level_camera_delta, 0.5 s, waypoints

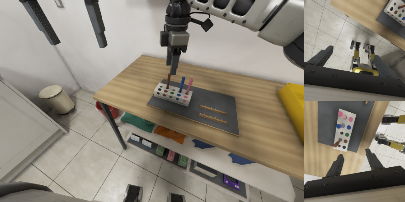R 71 203 370, 0 100 0, 9 0 -100, 60. L -168 80 265, 0 100 0, 99 0 -15, 110. Base. Camera 419, 0 73 69, 100 0 0

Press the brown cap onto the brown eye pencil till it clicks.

done
